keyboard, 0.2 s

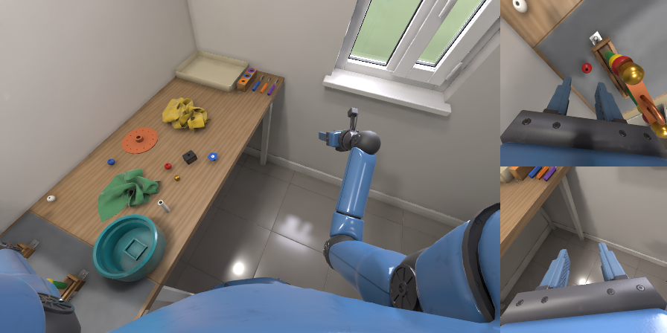R 310 616 571, -13 64 75, 99 1 17, 50. L -799 610 173, 1 100 0, 32 0 -95, 42. Base. Camera 731, 0 83 56, 100 0 0

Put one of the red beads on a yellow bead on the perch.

L> a1 f2 s3 e8
